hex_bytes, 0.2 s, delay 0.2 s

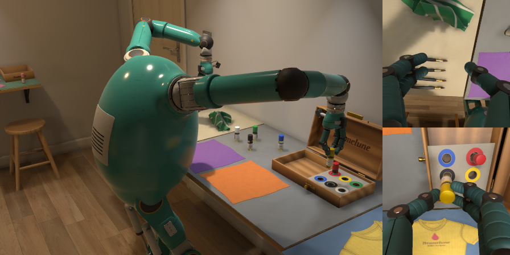R 474 629 1314, 1 100 0, 85 -1 52, 13, tips 0 -16 145, 12 14 146, -12 14 146. L 58 593 1941, 0 100 1, 51 1 -86, 56, tips 0 37 145, 12 -36 146, -12 -36 146. Base. Camera 796, -1 37 93, 100 2 0

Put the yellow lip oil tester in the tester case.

7ED852800800800800FFD8008008008008008008008008008008008008008008008F8800800800800800800800800800800800800
